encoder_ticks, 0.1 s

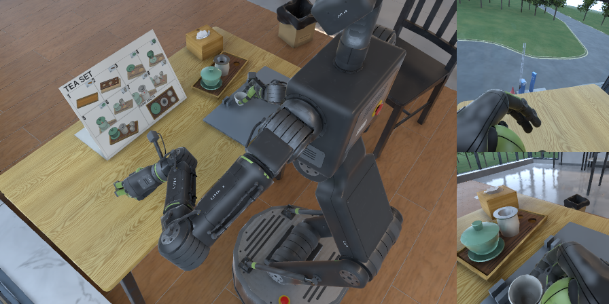R joints -1 24 -36 113 -29 -76 124, 442 -185 68, 58 27 -77, 42 -91 -1, 27, tips 15 17 124, 15 74 125, 6 44 64, -10 41 58, -21 41 52. L joints 14 68 -48 122 -3 -84 161, 441 403 154, 71 -4 -70, -6 -100 0, 31, tips 15 -24 124, 24 -70 125, 6 -70 125, -10 -40 66, -21 -39 60. Torso joints 450. Base. Camera -215 751 1158, 38 -49 -78, -78 -62 1
2033,2317,1640,3332,1713,1187,3455,27,15,17,124,15,74,125,6,44,64,-10,41,58,-21,41,52,2211,2817,1499,3433,2013,1095,3884,31,15,-24,124,24,-70,125,6,-70,125,-10,-40,66,-21,-39,60,450,0,0,2048

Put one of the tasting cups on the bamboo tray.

2057,2336,1663,3389,1765,1143,3401,13,16,28,122,16,63,123,6,44,64,-10,41,57,-21,41,52,2211,2817,1499,3433,2013,1095,3883,31,15,-24,124,24,-69,125,7,-70,125,-10,-40,65,-21,-40,60,450,0,0,2048
